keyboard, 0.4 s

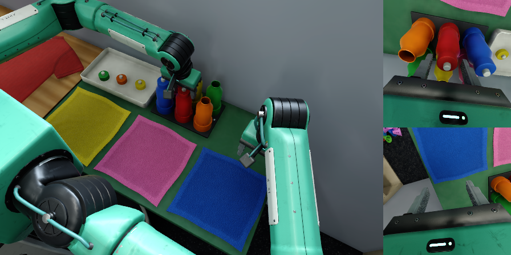R 190 630 285, -1 100 1, -83 -2 55, 77. L 0 685 551, 10 98 19, -88 0 47, 60. Base. Camera 841, 3 86 51, 100 -4 0

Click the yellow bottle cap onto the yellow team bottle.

L> r18
